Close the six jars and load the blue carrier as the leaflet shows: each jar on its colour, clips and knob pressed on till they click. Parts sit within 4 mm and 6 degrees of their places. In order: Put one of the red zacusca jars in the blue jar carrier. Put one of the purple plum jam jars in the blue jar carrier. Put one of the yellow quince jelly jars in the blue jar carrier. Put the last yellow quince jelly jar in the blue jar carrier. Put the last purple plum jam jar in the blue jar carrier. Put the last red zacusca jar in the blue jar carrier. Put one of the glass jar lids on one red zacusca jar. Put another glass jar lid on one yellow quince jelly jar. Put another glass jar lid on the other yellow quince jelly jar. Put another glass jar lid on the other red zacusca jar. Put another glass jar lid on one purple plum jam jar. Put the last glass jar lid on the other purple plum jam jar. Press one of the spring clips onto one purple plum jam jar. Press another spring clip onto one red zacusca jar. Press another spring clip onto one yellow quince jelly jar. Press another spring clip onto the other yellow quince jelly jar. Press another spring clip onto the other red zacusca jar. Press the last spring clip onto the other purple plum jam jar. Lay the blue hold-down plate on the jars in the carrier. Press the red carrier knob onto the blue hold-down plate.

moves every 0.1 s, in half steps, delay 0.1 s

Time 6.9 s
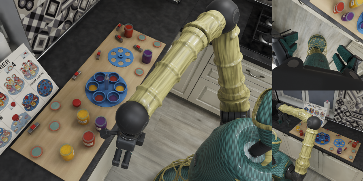C557 R516698319500600500525500597112e589628413

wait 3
R500502500e496490501
Re494482502
Re494478502
Re494478502
Re493474500
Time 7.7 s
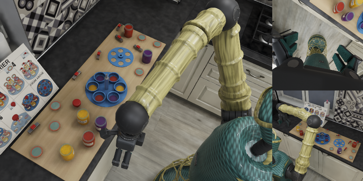C557 R516698319500600500525500597112e588625413

Re491470501
Re491468501
Re490466499
Re488466500
Re487466499
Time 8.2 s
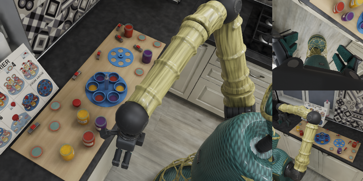C557 R516698319500600500525500597112e586617413

R500502500e487466499
Re487466499
Re489464498
Re488464496
Re486464497
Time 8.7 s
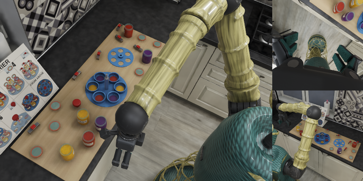C557 R516699319500600500525500597112e582607413

R500500500e486466497
Re488470496
R500498500e489476498
Re492480498
Re493484497
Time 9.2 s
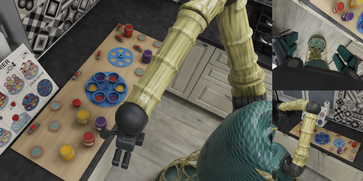C557 R516698319500600500525500597112e579599412

hold
hold
hold
hold
hold
hold
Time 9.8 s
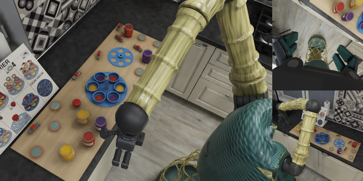C557 R516698319500600500525500597112e578597412

B504500494
B513500479
B523499462
R495502506 B531499448
R498500507 B537498439
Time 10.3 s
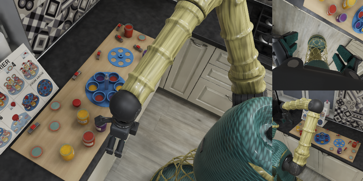C557 R511698328500600501531499595112e579597417

B539498435
B537498439
B531498448
B523499463
B512499482
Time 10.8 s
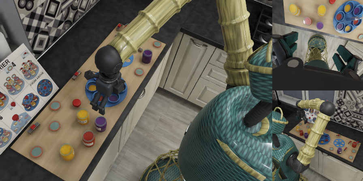C557 R498698369500600500553500585112e584597437

R501498493
hold
hold
hold
hold
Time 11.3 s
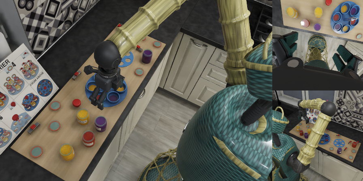C557 R497698371500600500554500584112e585597440

hold
hold
hold
R500500500
R500500500500500500464 B500500500
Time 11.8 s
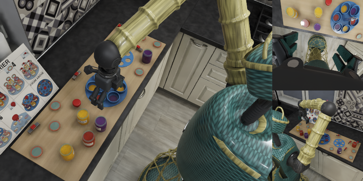C557 R497698372500600500554500584112e585597440

R493518492
R483542483500498500500
R470568473e446520477
R464584468500498500500e431528471
R464592466e427532467
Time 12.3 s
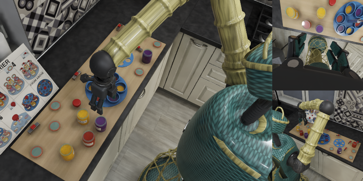C557 R493709367501600500553500585076e578599437

R465592464e426534464
R464592466500498503500e428536462
R462594467e430540459
R465596467499498502500e430544459
R467594468e433548459
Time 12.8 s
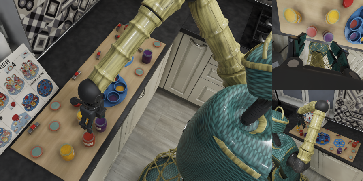C557 R483734358501600500552499585076e558609427

R472580475499498502500e444542465
R481566479e457534473
R489540488e475520483
Re492508494
hold
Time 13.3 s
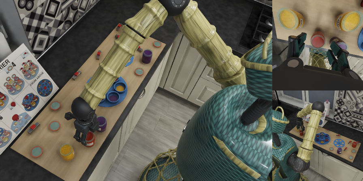C557 R477751353501600500551500586076e545619419

hold
R502520501
R502540501
R503550500e479520488
R500548500502500501500e479522488
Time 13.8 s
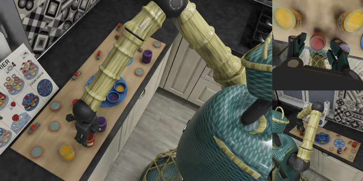C557 R477756353500600500551500586076e543621418

R502538501
R500524500
R500508500
hold
hold
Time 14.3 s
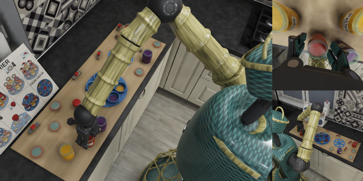C557 R477764353500600500551500586076e540624416

R500500500500500500460
R500500500500500500460
R500500500500500500460
R500500500500500500460
R500500500500500500490
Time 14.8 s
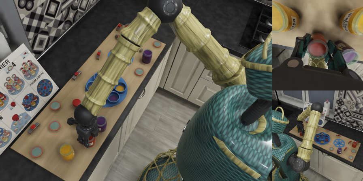C557 R478764353500600500551500586054e540624416

R500500500500500500490
R500494500500500500490
R500470500
R500440503
R503412515500498500500e541464533
R506400528e549462547
R506404551500498500500e556466558
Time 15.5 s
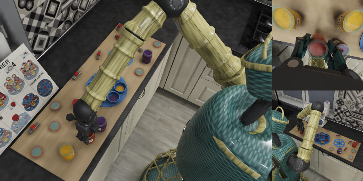C557 R478753355500600500551500586054e545619419

R508420570e556474565
R511450588498498499500
R511478601
R512504607501498498500e536506570
R512520607503496500500e530514568
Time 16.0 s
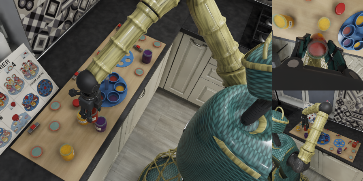C557 R480736374500600499549501587054e559613437

R513534602e525520564
R512542600e521524558
R510550596500498500500e516528554
R510552587e512530548
R509548572501498498500e507528539
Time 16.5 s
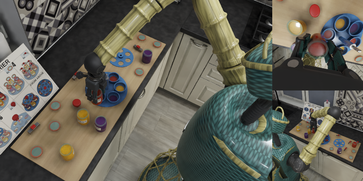C557 R483745402500600500547500588054e566619454

R507538552503498500500e504520527
R504520527e502510514
Re500502503
hold
hold
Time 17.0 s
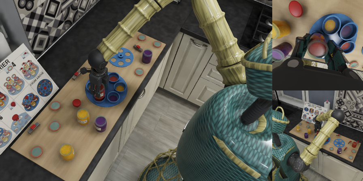C557 R484754414500600500546500589054e567624461

R500498500
hold
R500506497
R498522496
R500530497
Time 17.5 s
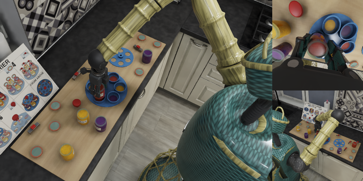C557 R484754414500600500546500589054e567624461

R500526500
R501520498
R501518498
R500514500
hold
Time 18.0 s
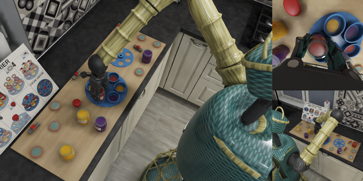C557 R484762413500600500546500589054e563626460

hold
R501498498
hold
hold
R500500500500500500513
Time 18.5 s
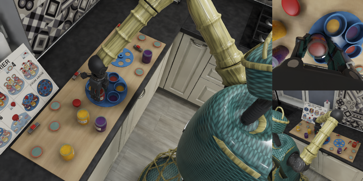C557 R484762413500600500546500589054e563627459

hold
hold
hold
R501496498
R501474498
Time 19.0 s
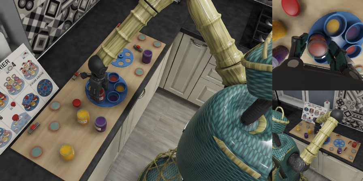C557 R484763413500600500546500589067e563627460

R500450500e525484510
R500436497
R501436493498496499509
R503450471498486499500
R506468448500478500500
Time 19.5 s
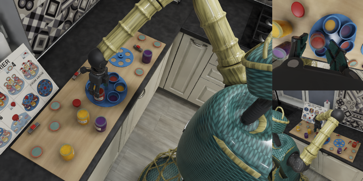C557 R484752413500600500546500589067e569622461

R509484425500476500500e486492476
R511494409500476500500e474496469
R512504402500476500500e466498460
R512510402500476500500e462500454
R514516403498476499500e459504455
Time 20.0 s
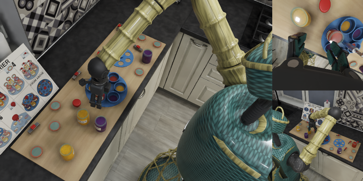C557 R487746393500600500525500597076e564619453

R513520410498474499500e459508459
R509524435500478500500e464514471
R504522463500482500500e476514486
R503514484
hold
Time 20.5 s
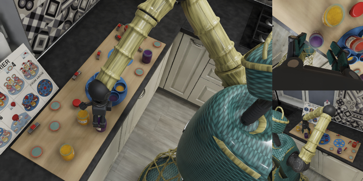C557 R489751373500600501504499600076e555621443

hold
hold
R500520500
R500538500
R500546500
